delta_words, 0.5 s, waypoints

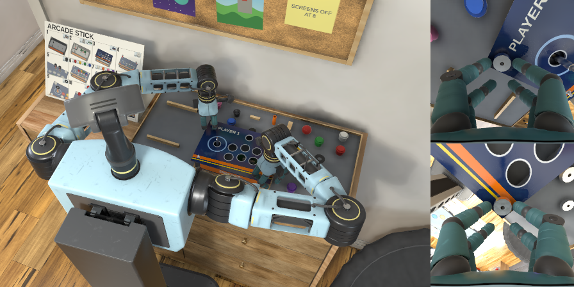R 157 1139 693, 0 100 0, 89 0 46, 29, tips 19 -22 131, 19 23 131, -19 20 130, -19 -20 131. L -41 1138 930, 0 100 0, 12 0 -99, 28, tips 18 22 131, 19 -23 131, -19 -17 129, -19 17 130. Base. Camera 1227, -1 81 59, 100 1 0

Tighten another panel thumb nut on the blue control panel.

R right 10 away 22 ccw 79 close 1t500500500i500500500m500501500r500499500 L right 17 near 16 ccw 79 close 1t500500500i500500500m500496501r500505502 B500500500
